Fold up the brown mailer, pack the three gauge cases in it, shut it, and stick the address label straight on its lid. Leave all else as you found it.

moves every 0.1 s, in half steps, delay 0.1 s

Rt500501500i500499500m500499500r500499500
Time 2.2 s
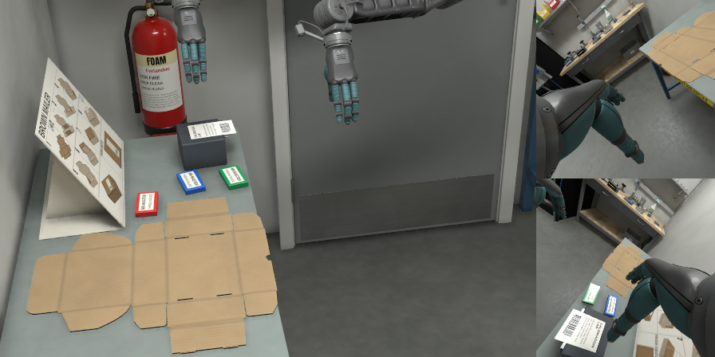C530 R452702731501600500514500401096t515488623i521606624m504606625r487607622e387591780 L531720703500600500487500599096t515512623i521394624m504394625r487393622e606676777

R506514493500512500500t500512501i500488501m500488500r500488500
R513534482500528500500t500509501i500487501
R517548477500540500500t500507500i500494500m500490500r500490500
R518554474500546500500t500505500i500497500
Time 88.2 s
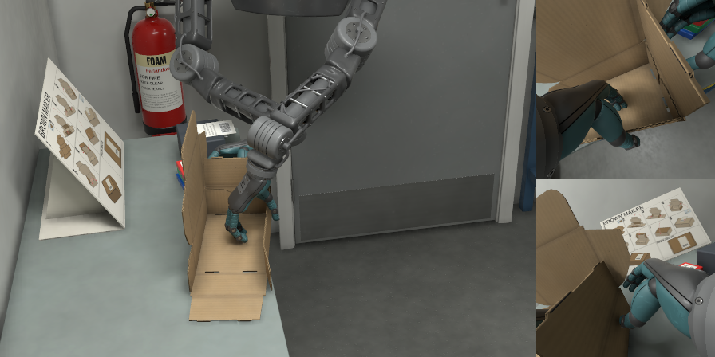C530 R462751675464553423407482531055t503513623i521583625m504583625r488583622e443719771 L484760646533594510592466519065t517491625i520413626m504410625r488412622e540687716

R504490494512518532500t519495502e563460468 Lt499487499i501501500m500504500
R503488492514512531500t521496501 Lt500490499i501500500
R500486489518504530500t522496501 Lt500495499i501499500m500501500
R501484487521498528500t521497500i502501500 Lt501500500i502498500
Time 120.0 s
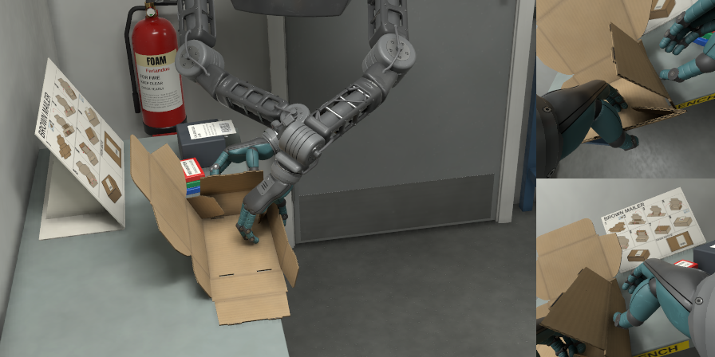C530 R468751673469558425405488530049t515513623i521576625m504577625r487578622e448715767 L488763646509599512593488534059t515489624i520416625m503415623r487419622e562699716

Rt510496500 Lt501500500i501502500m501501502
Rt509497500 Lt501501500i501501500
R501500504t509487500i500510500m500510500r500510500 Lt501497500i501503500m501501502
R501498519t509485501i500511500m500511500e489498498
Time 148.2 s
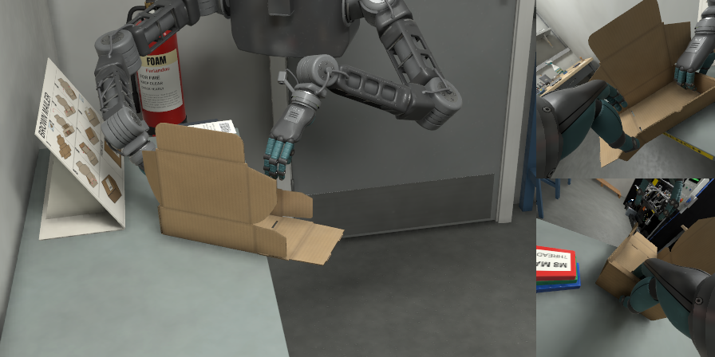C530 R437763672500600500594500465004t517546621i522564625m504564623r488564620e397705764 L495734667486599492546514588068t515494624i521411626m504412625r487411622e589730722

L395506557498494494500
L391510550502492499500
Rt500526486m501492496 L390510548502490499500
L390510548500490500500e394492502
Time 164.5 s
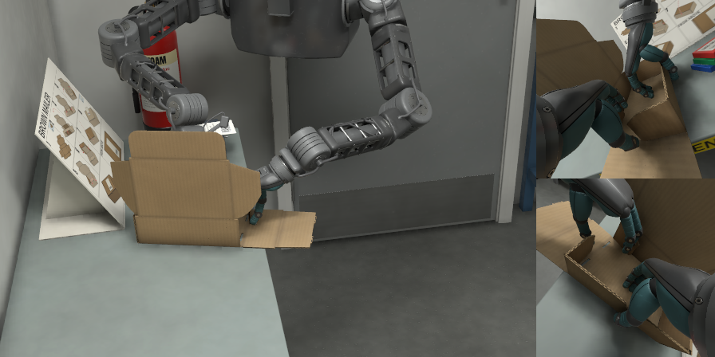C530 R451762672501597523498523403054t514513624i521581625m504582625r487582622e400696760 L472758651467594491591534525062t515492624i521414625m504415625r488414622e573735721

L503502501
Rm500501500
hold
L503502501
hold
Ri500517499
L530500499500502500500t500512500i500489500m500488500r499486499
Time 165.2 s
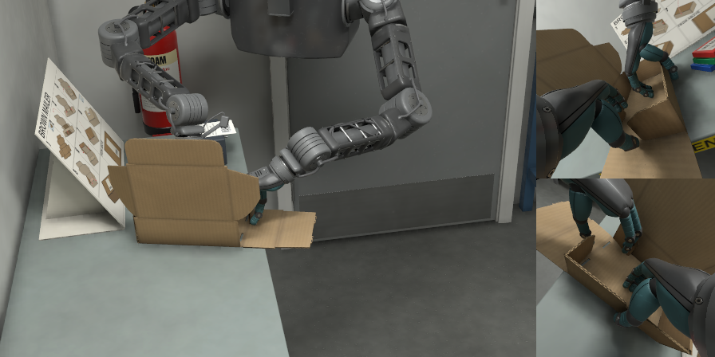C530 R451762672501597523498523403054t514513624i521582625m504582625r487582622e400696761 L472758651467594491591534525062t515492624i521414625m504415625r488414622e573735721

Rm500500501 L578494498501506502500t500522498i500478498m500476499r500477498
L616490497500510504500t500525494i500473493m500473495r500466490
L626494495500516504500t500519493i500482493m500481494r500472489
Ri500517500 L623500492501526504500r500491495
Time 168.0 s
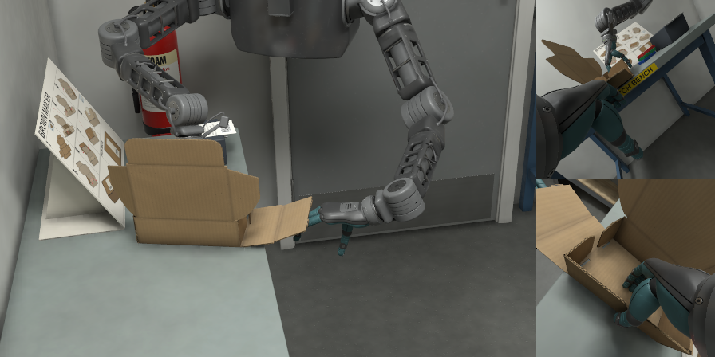C530 R451762672502597523498523403054t514513624i521581625m504581625r487582622e400697761 L517777652454589507588546487090t515508624i521403625m504403625r487400622e587737726

L459456509502500506500t500490500i500505500m500505500r500505500
Ri500518499 L454460509t500495500i500504500r500504500
L452462509t500496500i500503500m500502500r500502500
L450464510t501487500i500507500m500503500
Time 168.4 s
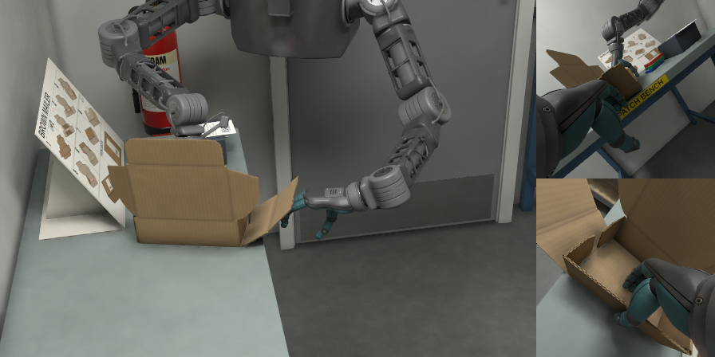C530 R451762672502597523498523403054t514513624i521581625m504581625r487582622e400697761 L507766653451587508586550488067t515495624i521412625m504413625r487411621e585737725

L454468509499500496500t500499500i500501500m500499500
L460472509499500492500i500499500m500499500
L465474509499500492500i500497500m500498500
L467476508499500492500m500498500
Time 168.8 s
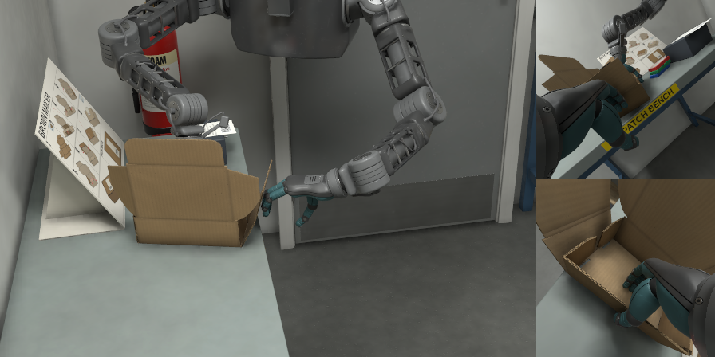C530 R451762672502597523498523403054t514513624i521581625m504581625r487582622e400697761 L497759654454588507588547488063t515492624i521414625m504414625r487412622e582736723

L471482507499500492500
L476480505497500493500
L485474499497500493500m500497500
L490462495500500494500
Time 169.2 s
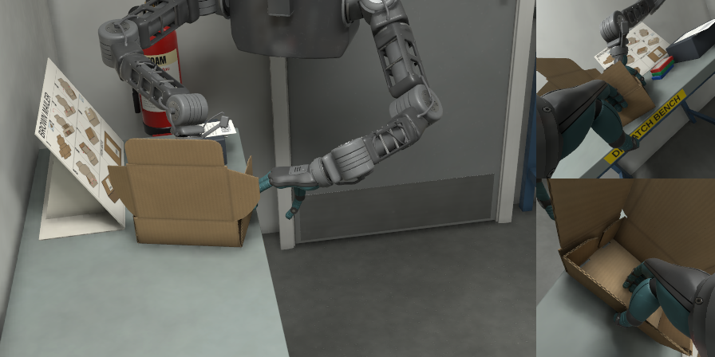C530 R451762672502597523498523403054t514513624i521581625m504581625r487582622e400697761 L491754655459591506590541487065t515493624i521413625m504414625r487412622e579733721

L491456493500500496500e493470481
L489454493
L482458498
L470464505501500502500
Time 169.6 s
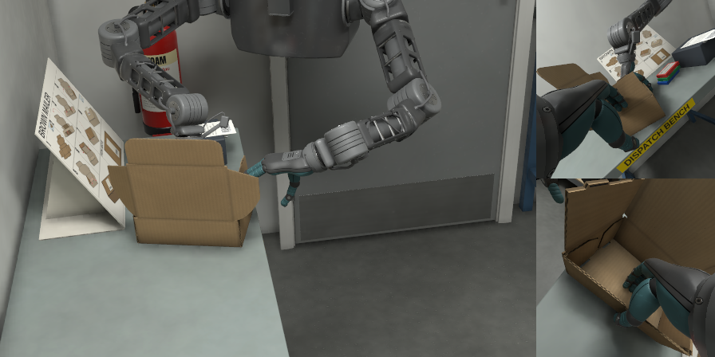C530 R451762672502597523498523403054t514513624i521581625m504581625r487582622e400696761 L489744653462592506591539487066t515493624i521413625m504413625r487412622e577728717

L459480509501500504500
L454498509501500504500
Ri501518499 L459510509500500504500
L467518508500500504500i500497500
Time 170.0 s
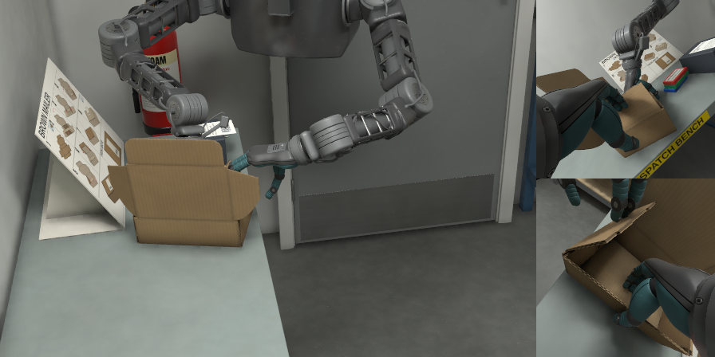C530 R451762672502597523498523403054t514513624i521581625m504581625r487582622e400696761 L480741654459591506590541488064t515493624i521415625m504413625r487412622e572726716

L481516507
Li500497500
hold
hold
L490518497500500496500t500495500i500504500m500504500r500505500
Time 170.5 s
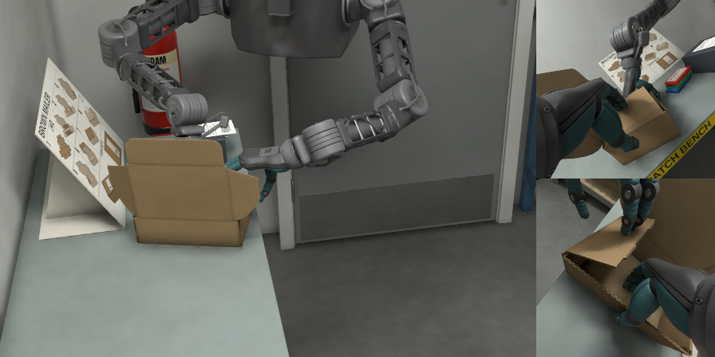C530 R451762672502597523498523403054t514513624i521581625m504581625r487582622e400696761 L477743655458590506590543488066t515493624i521413626m504412625r487412622e569727716

L483530494499502492500m500505500
L483532494498502490500t500495500i500504500r500505500
L492526495498500490500t500496500i500504500m500505500r500505500
L497518499499498492500t500496500i500505500m500505500r500505500
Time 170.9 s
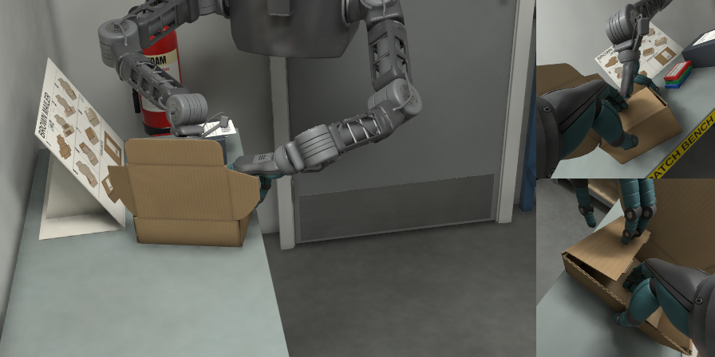C530 R451762672502597523498523403054t514513624i521581625m504581625r487582622e400696761 L474747653462592506591539486058t515489624i521417626m504416625r487417622e565726715

L503514501499498492500t500496500i500505500r500505500
L503518503498500490500t500496500i500505500m500505500r500505500
Ri500518498 L503526501498500488500t500496500i500505500r500505500
L501534502498500484500t500496500i500505500m500505500r500505500
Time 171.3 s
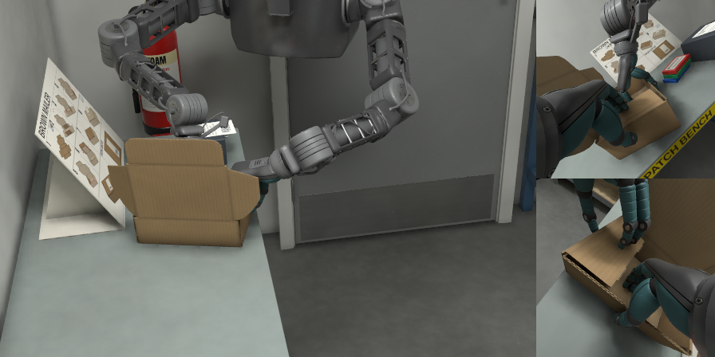C530 R451762672502597523498523403054t514513624i521581625m504581625r487582622e400696761 L473750653467594505593533487049t515484624i521421626m504418625r488423622e563725715

Ri499518499 L501538504497500482500t500496500i500499500m499499500r500505500
L500540504497500480500t500496500i500498500r500499500
L501540504497502480500t500496500m500497500
L504530500497506480500t500496500r500499500
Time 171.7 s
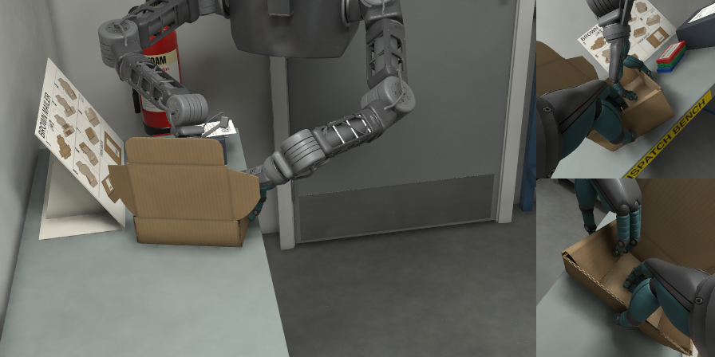C530 R451762672502597523498523403054t514513624i521581625m504581625r487582622e400696760 L474758653479598503597521486043t515479624i521422626m504420625r487427622e561724715

L506518498497510482500t500496500
L505508496496512482500t500496500r500501500
L507506497496514482500t500496500
Ri500517500 L506502498497510486500t500497500
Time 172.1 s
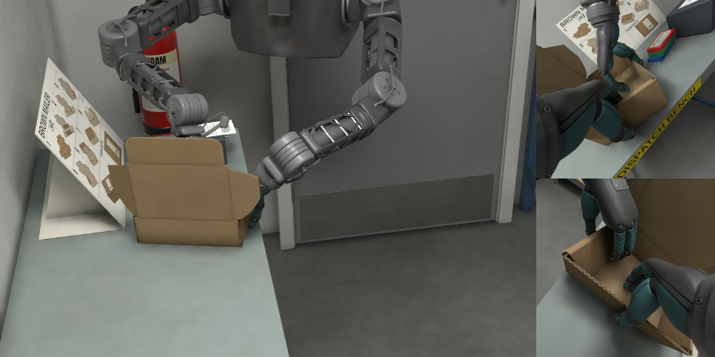C530 R451762672502597523498523403054t514513624i521582625m504581625r487582622e400696760 L475762652493600501598507479040t515474624i521421626m504419625r487424622e555720713

L504502500499506492500t500497500i500501500
Lt500497500i500501500
L503502501t499497500
Lt499497500
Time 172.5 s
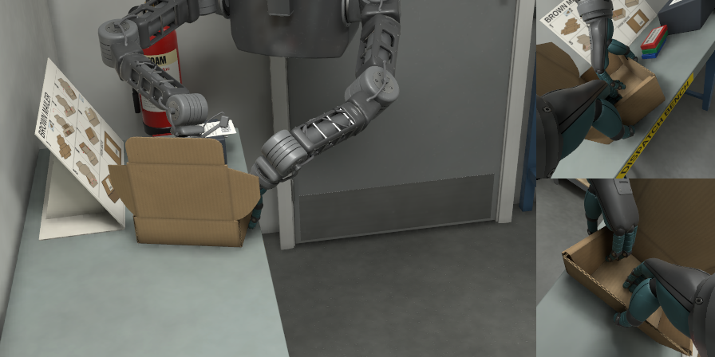C530 R451762672502597523498523403054t514513624i521581626m504581625r487582622e400696760 L475762651500600500596500474036t516470624i521420626m504419625r487425622e552716712

Li500501500
Lt500497500
Ri501517499 Lt500497500
Rt501497500i501521498m500504500r500503500 Lt500497500
R497526510t501493500i501526497m500507500r500507500 Lt500499500
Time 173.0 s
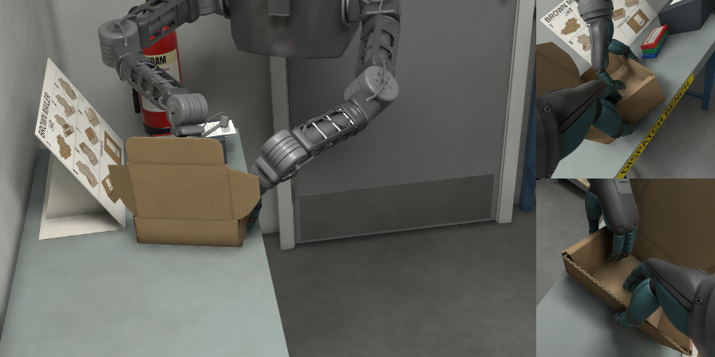C530 R451762672502597523498523403054t514513624i521581626m504581625r487582622e400696761 L475762651500600500596500474032t515466625i521420626m504419625r487425622e551716712

R497524510i500527496 Lt501489496i500508499m500504499r500501500
R499512509i500528496m500505500 Lt503474488i499517497m500509498r500503499
R498498507 L501502502t506462478i499525494m500512497r500504499
R498468505i500523496 Lt506465480r500502500
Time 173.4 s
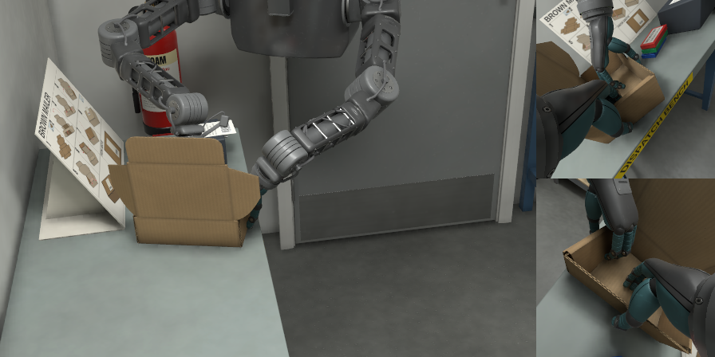C530 R451762673502597523498523403064t515506624i521584625m504586625r487588622e400696761 L476762651500600500597500474026t515463624i521422625m504421625r487426622e552716712

R499434503i500509497 Li500524494m500508498r500505499
R516416503496502501500i500487503 Lt505473485i500523494m500508499r500505499
R539422507485506501500i500481504e494460502 Lt503482490i499522493m500507499r500505499
R572446516470510505500i500483503e498468501 Li499522493m500508498
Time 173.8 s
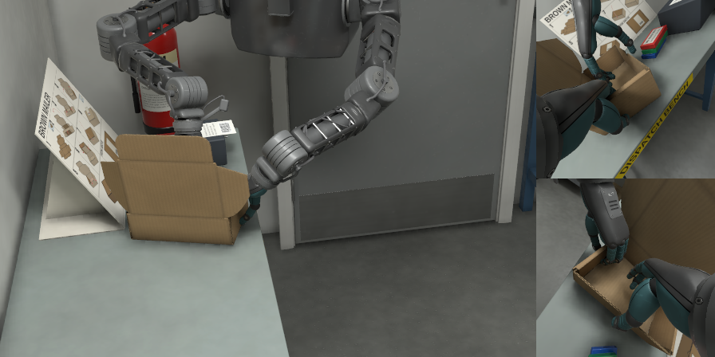C530 R452750674501597524497524403077t515505624i521606623m504589625r487588622e399691761 L475762652499600501597501474004t516448618i521429624m504429623r487430621e551716712

R598474523457512505500e507480495 Lt503479489i499522493
R603502523457512505500m500499500 Lt503478488r501503500
R589518520463510503500
R555518511477506500500 Lt504477487i499523493m500508498r501504499
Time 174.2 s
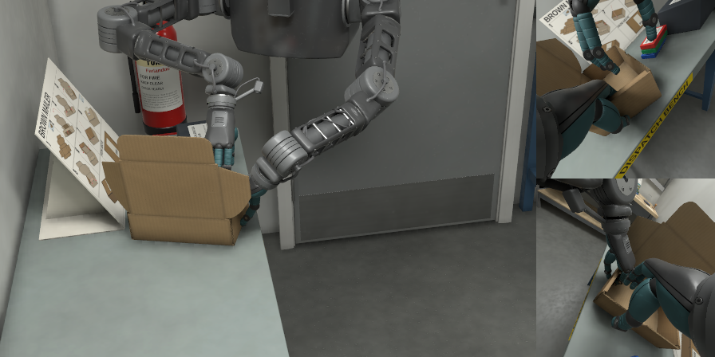C530 R470743677498600497488496401069t515505624i521589626m504589625r487589622e401687759 L476763652500600501596500474003t516449620i521430624m504431623r487432621e551717712

R521508505
Lt503477487m501509497r500505499
Li500524491m501509496r500504499
hold
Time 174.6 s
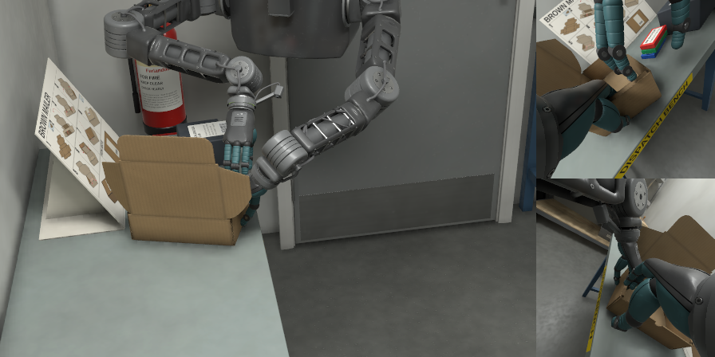C530 R477745678498599486486486402068t515505624i521589626m504588625r487589622e404689757 L476762652500600501596500474003t515449620i520431625m504431624r488432621e551717712

hold
hold
L499500498
hold
hold
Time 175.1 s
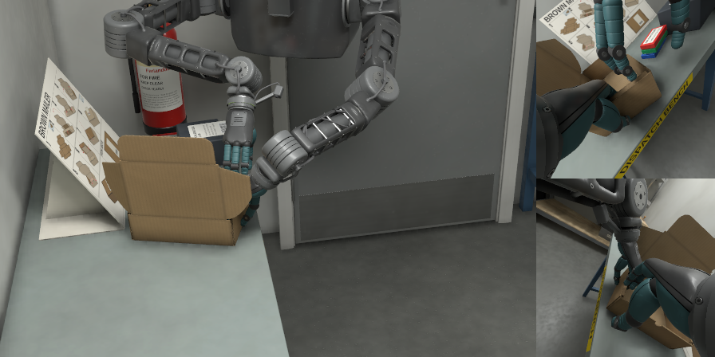C530 R477745678498599486486486402068t515505624i521589626m504588625r487589622e404689757 L476762651500600501597500474003t516449621i521431625m504432623r488433621e551716712

hold
R494504502500502500500 Lt502480489i499519494r500504499
R491508504500506500500 L498502501t501487494i499515495m500507497r500503499
R491510505500506500500 L498504501t500493497i500512497m500505498r500502499
R493512505500504500500 Lt500495499i500509498m500504499
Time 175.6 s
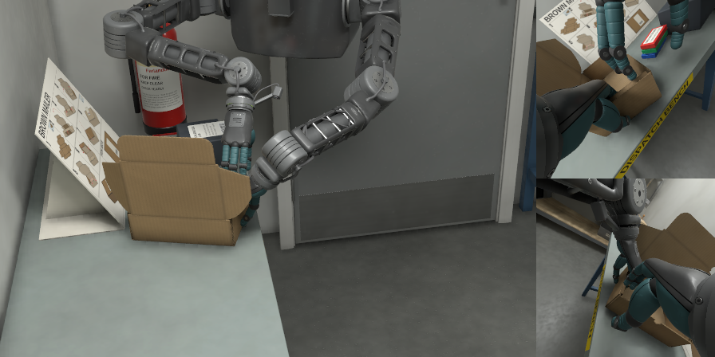C530 R476746679498599487484486402068t515506624i521589626m504588625r487589622e404690758 L476762651500600501596500474004t515450621i521431625m504432623r488433621e551716712

R495518504 Lt500496499i500508498m500503499r500501500
R499522503500502500500 Li500509498r500499500
R501526502 Li500508498
R501530502503500501500 Lt500495498i500507498m500502499r500500501
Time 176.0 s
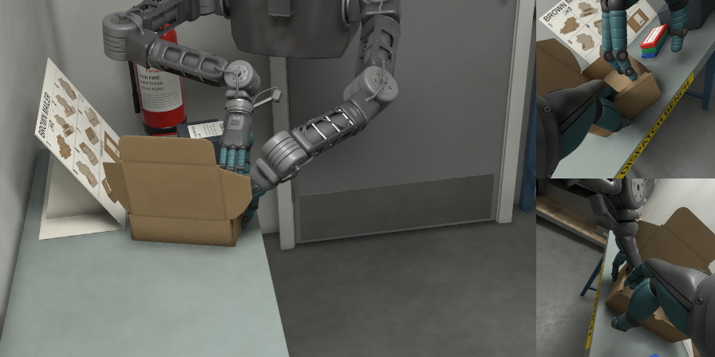C530 R475748679498599485481485403068t515506624i521589625m504588625r487589622e403691758 L475763651500600501596500474005t515452622i521432625m504432623r488433621e551716712

R499530503i501500500 Li500506499m500501500r500500501
R499530503 Lt500496499
Lr500501500
hold
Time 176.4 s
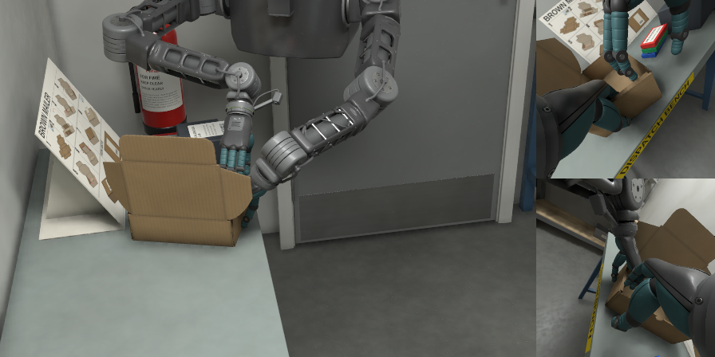C530 R475748679498598482481482403068t515506624i520588625m504588625r487589622e403692758 L475763651500600500597500474006t515453622i521432625m504432623r488433621e551717712

Ri502501501 Lr500501500
Lr500501500
R500524504t500508500i501492501m500494500r500495500 Lt500492497i499508498m500502499r500502500
R500506504t500514500i500487501m500488500r500489500e507492495 Lt502479490i499515495m500506498r500504499
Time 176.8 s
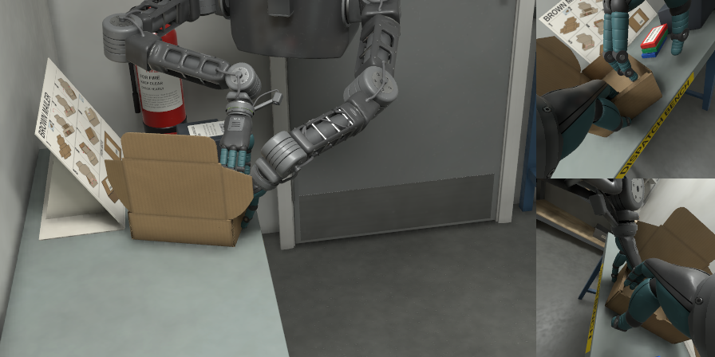C530 R475748679498598482481482403067t515506624i521588624m504588625r487589622e403692758 L475763651500600500597500474006t515453623i521432625m504432624r488433621e551717712

R500484504m500488500r500489500e505480496 Lt504468480i499523491m500510496r500506498
R502462510t500509500i500491500m500499500r500495499 L504500500
R499444513t501523495i500486498m500495499r500496499 L506498498500502500500
R496438517t503537488i499479495m500490498 L509498495500504500500t504470481
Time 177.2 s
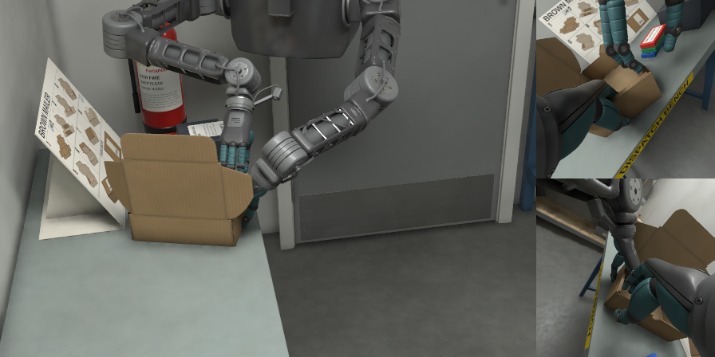C530 R475745680497599485481485403043t516519624i521576625m504577625r488577622e403689758 L476763651500600500596500474003t515451622i521432625m504433623r487435621e551717712

R495436521t499494501i500501500m500497500r500498500 L511500494500506500500
R498440522m500502501e489464511 L512502493500506500500
R498446522 L514500492500506500500
R496468512i500503501 L514500492500506500500
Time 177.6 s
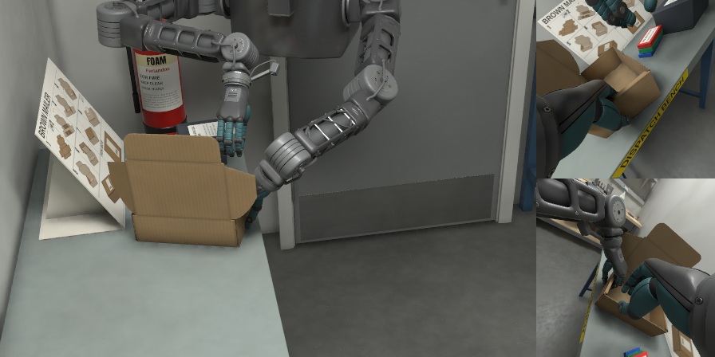C530 R474731684497599486482486403029t515528623i521571625m504573625r488575621e400682760 L478763650500600500595500470003t516451622i521432625m504434623r487435621e550715712

R499490503 L512500493500506500500
R502498499 L507500497
Lt503471482m501510496
hold
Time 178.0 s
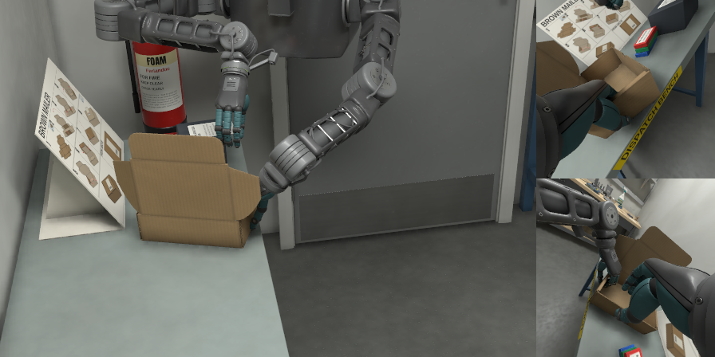C530 R474727686497599486482486403040t515520624i521574626m504574625r488575621e399680761 L480763649499600500594501466003t516451622i521432625m504434623r487435621e550714712

hold
L506500498 B501500499
L516500498 B501498497
L529500498500498500500 B502495493
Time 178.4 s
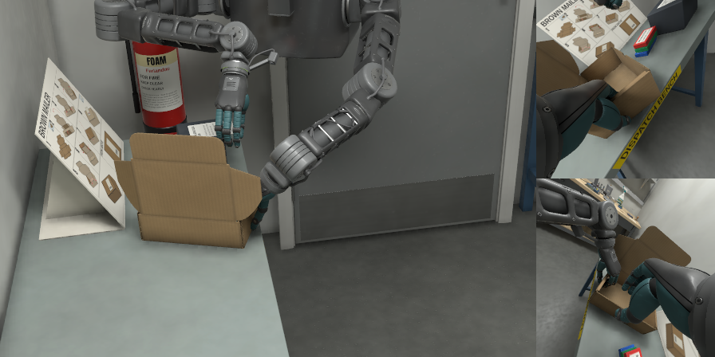C530 R474727686497599486481486403040t515520624i521574626m504574625r488575621e399680761 L481763649500600500594500466003t516451622i521432625m504434623r487436621e550714711

L539502500500496500500 B504493490
L548500497500494500500e557514498 B505490487
L558498495500494500500t502471483 B505489484
L566502499500494500500 B506488482
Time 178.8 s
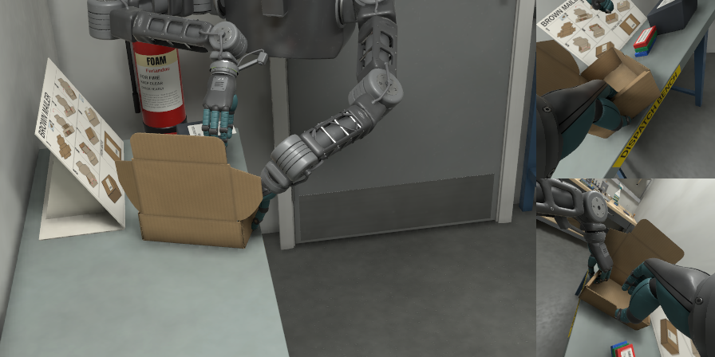C530 R465727687497599486478486403040t515520624i521574626m504574625r488575621e394680764 L481762649500600500594500466003t516451622i521432625m504434623r487436621e553717710

L571502501500492500500 B507487482
L572500498500492500500 B507487482
L570500497500492500500 B507488482
L566500499502494499500 B507489482
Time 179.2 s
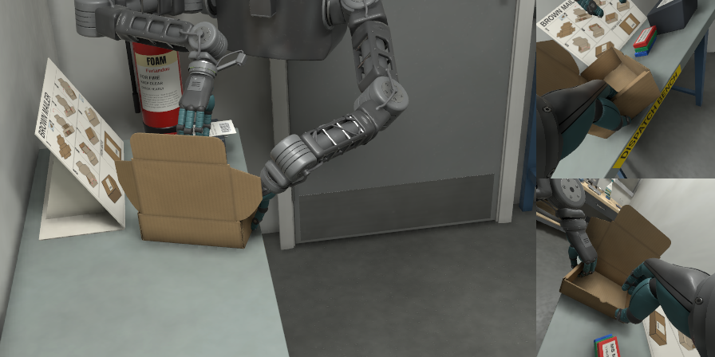C530 R452727688496599487473486405040t515520624i521574626m504574625r488575621e385680769 L481763649500600500594500466003t516451623i521433625m504434623r487436621e556721707

L559500499502494499500 B506490484
L549500499500494500500 B505491487
L539500500 B504493490
L526500501500498500500 B503495493
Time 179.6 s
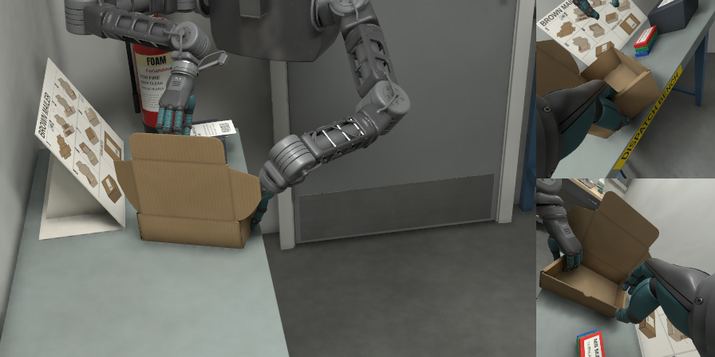C530 R442727690496599487469486406040t515520624i521574626m504574625r488575621e378680774 L480763649500600500594500466003t516451623i521433625m504434623r487436621e557723706

L513500500t501472483m500510495r501505499
L504500499
hold
Lr500503499
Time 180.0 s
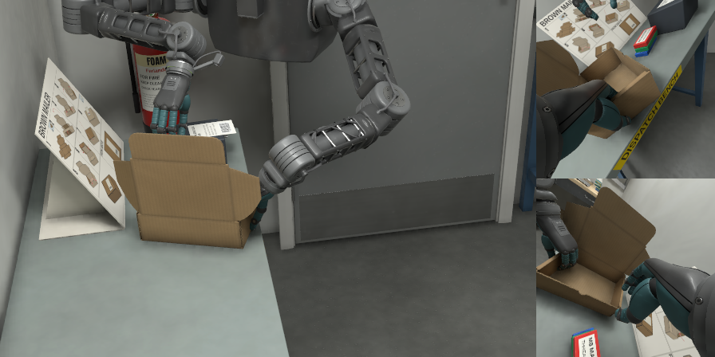C530 R439727690495599487468486406040t515520624i521574626m504574625r488575621e376680776 L480763649500600500594500466003t515452623i521433625m504434623r488436621e557723706

hold
hold
hold
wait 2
R500494500 L500502500
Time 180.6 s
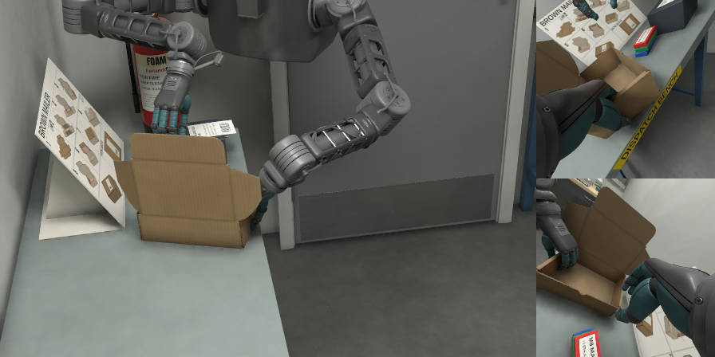C530 R439727690495599487468486406040t515520624i521574626m504574625r488575621e376680776 L480763649500600500594500466003t515452623i521433625m504434623r487436621e557723706

R500486500e500488500 Le499492503
R500480500e500478500 Le497484503
R500474500e500472500 Le498480505
R500470500e500468500 Le498478505
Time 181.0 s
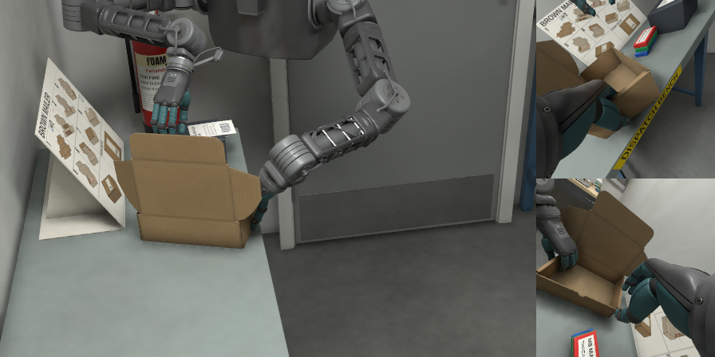C530 R439724690495599487468486406040t515520624i521574626m504574625r488575621e376677776 L480763649500600500594500466003t515452623i521433625m504434622r487436621e557722706

R500464500e500464500 Le496474506
R500462500e500462500 Le496474506
R500462500e500460500 Le496474506
R500462500e500460500 Le493472505
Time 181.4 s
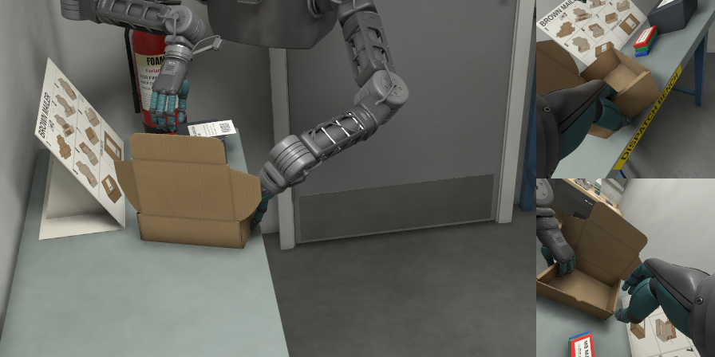C530 R439717690495599487468486406040t515520624i521574626m504574625r488575621e376670776 L480763649500600500594500466003t515452623i521433625m504434622r487436621e556716707

R500464500e500464500 Le493474505
R500470500e500468500 L500500500e493478505
R500474500e500474500 Le495482504
R500480500e500480500 L500498500e497484503
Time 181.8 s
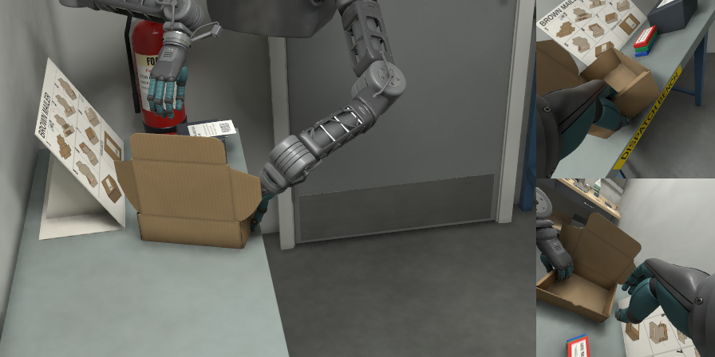C530 R439709690495599487468486406040t515520624i521574626m504574625r488575621e376662776 L480763649500600500594500466003t515452623i521433625m504434622r487436621e555711708

R500488500e500488500 Le498490501
Lt500472484m501511495r501504499
R500498500
hold
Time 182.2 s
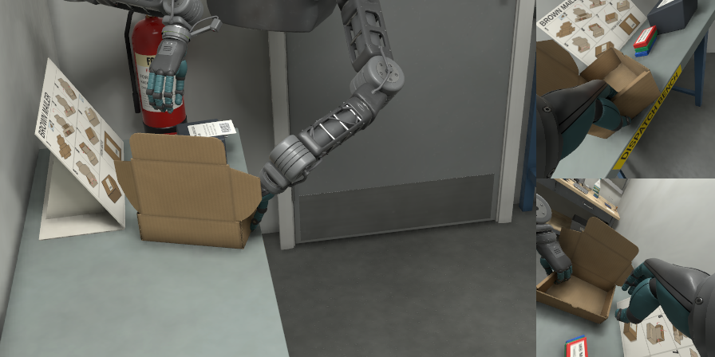C530 R439706690495599487468486406040t515520624i521574626m504574625r488575621e376659776 L480763649500600500594500466003t515452623i521433625m504434622r487436621e554709708

hold
R503496492 L500500500
R519480459498496501500 L500502500
R538462424498490501500 L500504500
R548454405496490501500 L500506500
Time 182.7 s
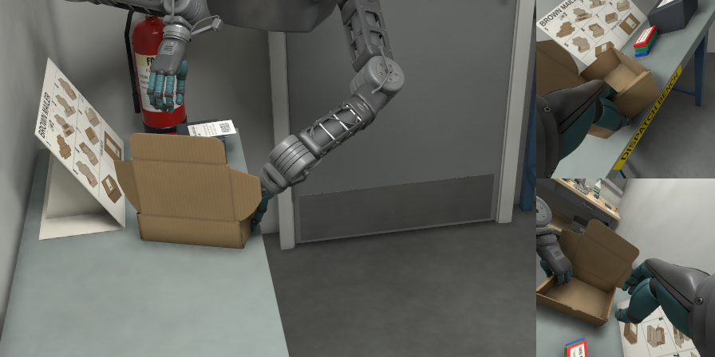C530 R441704687495599486469486406040t515520624i521574626m504574625r488575621e379658773 L480763649500600500594500466003t515452623i521433625m504434622r488436621e554709708

R547456403496490501500e575484448 L500508500
R538460402496490501500e577482454
R525464401497492499500
R505472400
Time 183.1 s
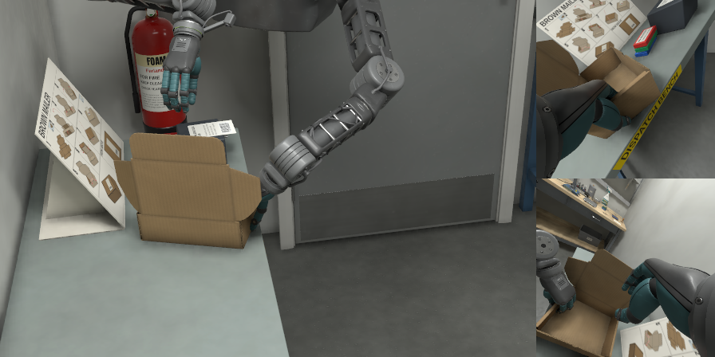C530 R451695666496599485476484404040t515520624i521574626m504574625r488575621e395655763 L480763649500600500594500466003t515452623i521433625m504435622r488436621e554709708

R488482400500498500500
R481496411
R481512426500500500500
R486534452
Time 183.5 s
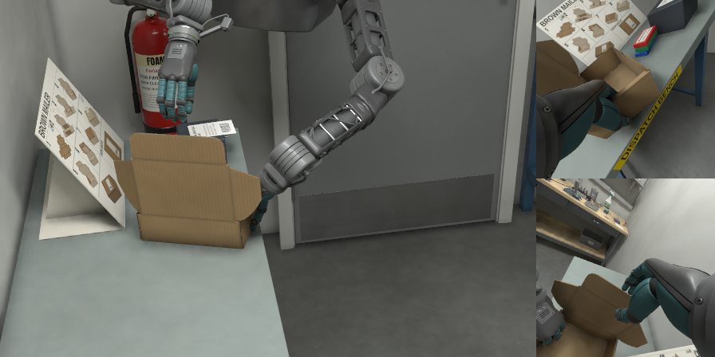C530 R451691644497599485478485404040t515520624i521574626m504574625r488575621e413656755 L480763649500600500594500466003t515452623i521433625m504435622r488436621e554709708

R492552478
R494560489 L501508502
R495560491
R500540494
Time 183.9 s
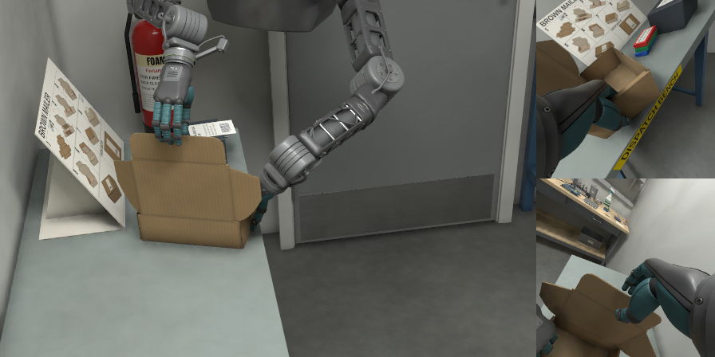C530 R449699638497599486478485404040t515520624i521574626m504574625r488575621e421662753 L480763649500600500594500466003t515452623i521433625m504435622r488436621e554709708

R499514498
hold
R498500501
Rt500504500i500496500m500497500r500497500
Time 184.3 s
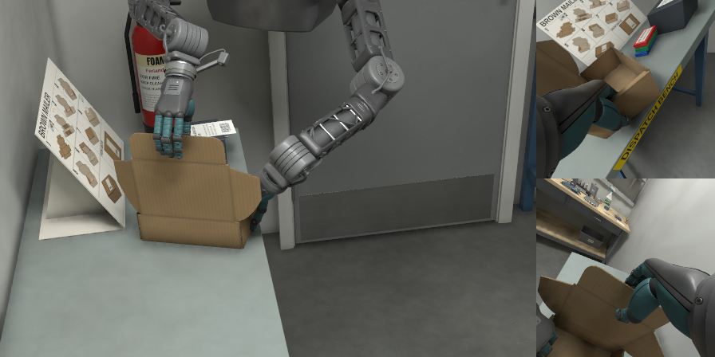C530 R448705636497599485478485404040t515520624i521574626m504574625r488575621e422665753 L480763649500600500594500466003t515452623i521433625m504435622r488436621e554709708

Rt500505500i500494500m500495500r500496500
Rt500505500i500494500r500496500
Rt500504500i500494500m500495500r500496500
Rt500504500i500494500m500495500r500496500
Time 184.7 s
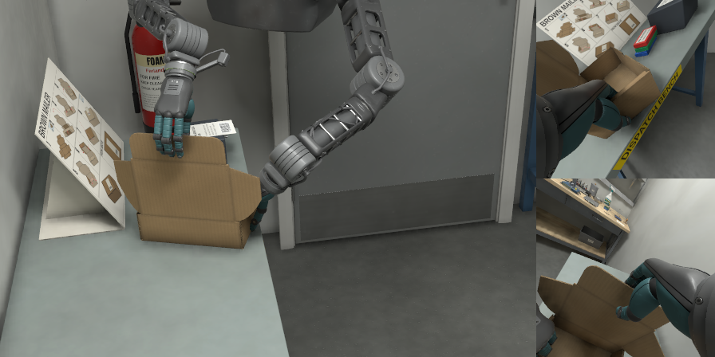C530 R448705636497599485478485404029t515525624i521568626m504569625r488571621e422665753 L480763649500600500594500466003t515452623i521433625m504435622r488436621e554709708

Ri500494500m500495500r500496500
Rt500504500i500494500m500495500r500496500
Rt500504500i500494500m500495500r500496500
Rt500504500i500494500m500495500r500496500
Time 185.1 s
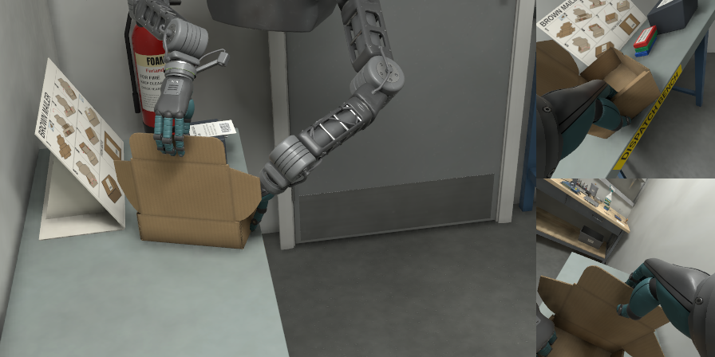C530 R448705636497599485478485404019t515528624i521561626m504564625r488566621e422665753 L480763649500600500594500466003t515452623i521433625m504435622r488436621e554709708

Rt500504500i500493499m500495500r500496500
Rt500504500i500493499m500495500r500496500
Rt500504500i500495500m500495500r500496500
Rt500504500m500495500r500496500
